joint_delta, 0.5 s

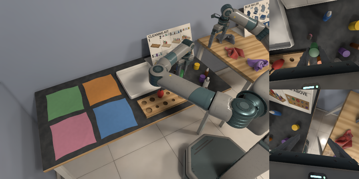R joints 81 48 -58 98 -93 115 -133, 612 -340 998, 0 0 -100, 0 -100 0, 128. L joints 88 22 -87 101 -91 93 -110, 582 43 891, 0 0 -100, -16 -99 0, 38. Torso joints 632. Base. Camera -34 849 1810, 56 -35 -75, -56 -83 -4

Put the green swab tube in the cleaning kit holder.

L575502550485583566494496
